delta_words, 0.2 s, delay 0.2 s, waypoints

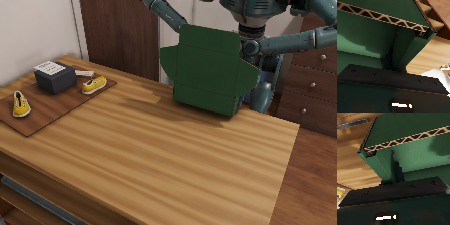R 52 614 992, -18 91 -37, 90 0 -44, 9. L 257 615 886, -19 91 -38, 90 0 -44, 9. Base. Camera 653, 1 59 80, 100 -1 0

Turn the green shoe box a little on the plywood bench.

R right 0 tipaway 0 close 1 L right 1 down 1 tipaway 0 close 1 B501487519
